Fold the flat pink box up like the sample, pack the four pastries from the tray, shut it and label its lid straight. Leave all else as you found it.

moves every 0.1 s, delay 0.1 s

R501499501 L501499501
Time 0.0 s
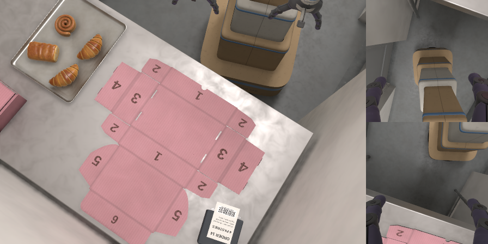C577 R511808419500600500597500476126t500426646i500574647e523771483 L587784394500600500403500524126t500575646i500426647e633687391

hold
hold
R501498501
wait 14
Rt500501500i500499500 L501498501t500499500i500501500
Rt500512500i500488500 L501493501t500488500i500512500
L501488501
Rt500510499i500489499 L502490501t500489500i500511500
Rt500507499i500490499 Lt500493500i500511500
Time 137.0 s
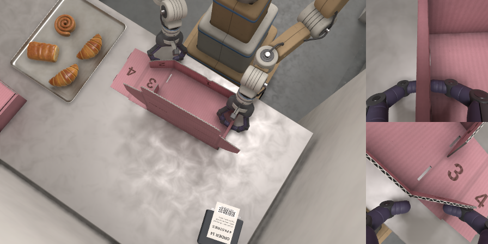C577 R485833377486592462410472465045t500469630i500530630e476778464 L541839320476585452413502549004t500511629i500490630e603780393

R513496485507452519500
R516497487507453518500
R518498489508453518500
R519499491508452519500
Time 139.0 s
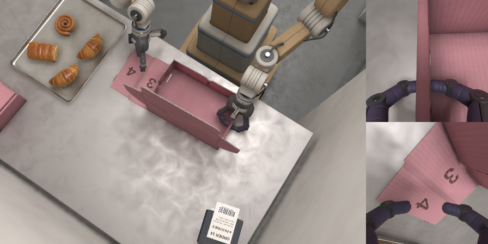C577 R456831376490592463536468412045t500469630i500530631e452764458 L540839320476585452413502549004t500511629i500490630e603780393

R462523488503472511500
R478516492502483507500
R493505497
R502500499500499501500
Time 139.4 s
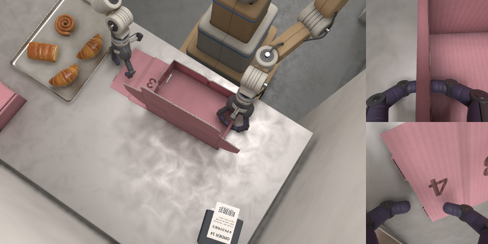C577 R445838373491593463561476424045t500469630i500530631e449759453 L540839320476585452413502549004t500511629i500490630e603780393

R502499500
hold
hold
hold
R505501498499500500500
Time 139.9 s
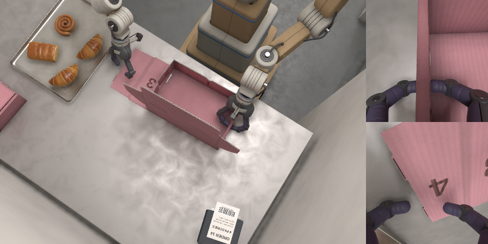C577 R445838373490592463561476425045t500469630i500530631e449759453 L540839320476585452413502549004t500511629i500490630e603780393

R508504496
R511503495
R511499495
R508495497
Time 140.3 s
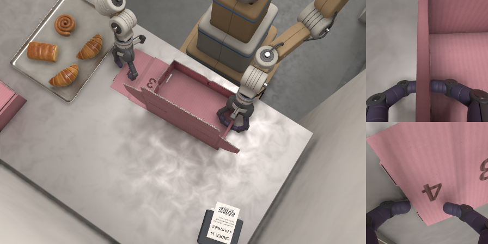C577 R448839371490592463561476425047t500467630i500530631e451760452 L540839320476585452413502549004t500511629i500490630e603780393

R506491498
R505486498t500504500 L501505501
R506482497t500505499
R509479495t500506499
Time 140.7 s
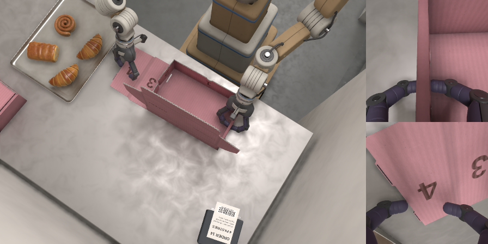C577 R449835370490592463561476425050t500464632i500530631e450760452 L540839320476585452413503549004t500511629i500490630e603780393

R512479494t500508498
R515480492
R517481491t500510497
R521484489t500511497
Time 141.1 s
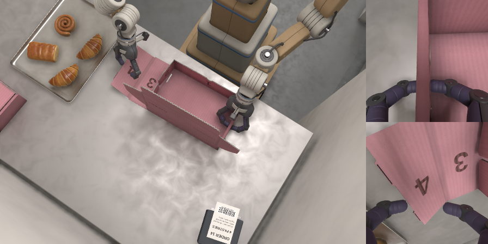C577 R452827368490592463562477425050t500464631i500530631e450758449 L540839320476585452413503549004t500510629i500490630e603780393

R520487489t500511497
R505495498t500510498
R486504509
R476516514t500501501
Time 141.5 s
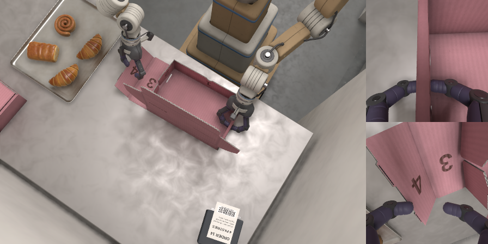C577 R453825368490592463562476425039t500475628i500530631e450758449 L540839320476585452413502549004t500511629i500490630e603780393

R477525514499501500500t500495502
R486531508497506500500t500494502
R496530502494510500500
R509518498495508500500
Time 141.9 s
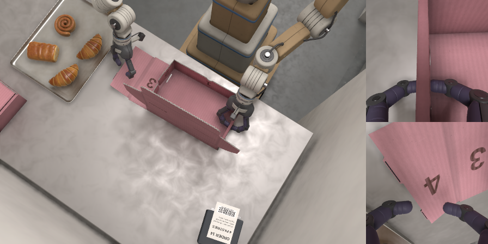C577 R446837371488591460555473421044t500470630i500530631e450761455 L540839320476585452413502549004t500511629i500490630e603780393

R518503496t500499500
R520492492
R517485490t500497501i500503501
R517475487501500501500t500497502
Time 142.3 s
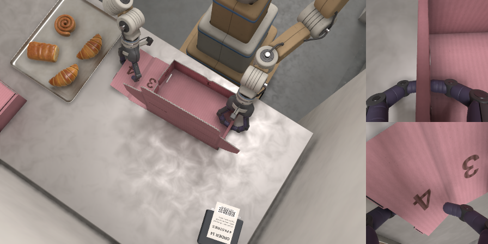C577 R453835368487590459553471420046t500468630i500531631e453763453 L540839320476585452413502549004t500511629i500490630e603780393

R519467485501501502500t500497502i500504504
R522461484501500503500t500497503i500503504
R526460484502497504500t500496505i500505506
R530463484503496504500t500495506
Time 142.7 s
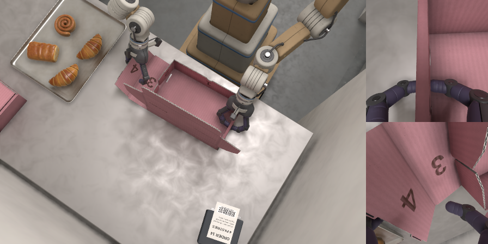C577 R462821362484590460555475421058t500462634i500536636e457762445 L540839320476585452413502549004t500511629i500490630e603780393

R534465482503495504500t500499503i500504506
R538471480503495505500t500500502
R541476479502495505500t500504500i500503505
R542483478502495504500t500504503i500503505
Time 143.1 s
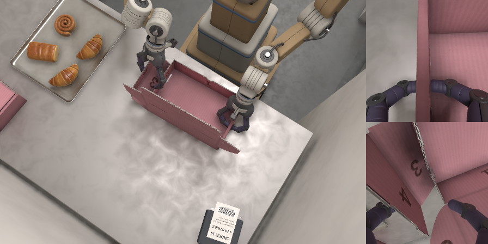C577 R477809354481590462562481424066t500459639i500541642e470759431 L540839320476585452413502549004t500511629i500490630e603780393

R541489478502499502500t500506502
R533496481498516495500t500506502
R523501486492533488500
R515506494489543483500t500502501
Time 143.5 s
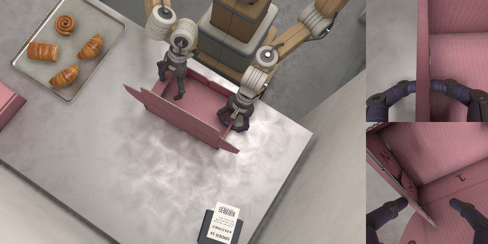C577 R490807346478591464543476413063t500464641i500543646e480755424 L540839320476585452413502549004t500511629i500490630e603780394

R510509504488547481500t500501502
R503511511487549480500t500499502
R496511514487550480500t500497502
R488510514487550480500t500494502
